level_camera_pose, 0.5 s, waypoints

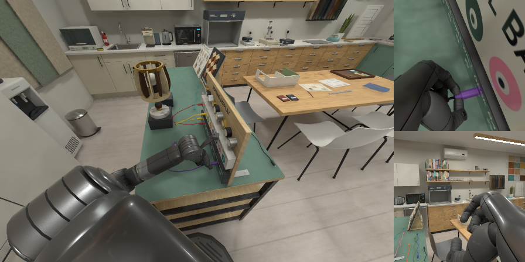R 496 156 50, -43 49 76, 44 -62 65, 15, tips 17 25 107, 17 68 108, 6 43 75, -10 40 66, -22 39 60. L 66 560 336, 50 81 -29, 18 -43 -89, 0, tips 17 -41 105, 19 -50 107, 7 -45 63, -10 -43 56, -22 -42 51. Base. Head 35 44. Camera 609, 0 69 72, 100 0 0
R624539263457549576544438565015t500500500i500500500m500500500r500500500l500500500 L516640334550581471518457411000t500500500i500500500m500500500r500500500l500500500 B500500500 E500500

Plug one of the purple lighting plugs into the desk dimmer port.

R625539263457549576544438565015m500500501l500500499 L513639334550582471518458411000t504475482i506523479l501501500
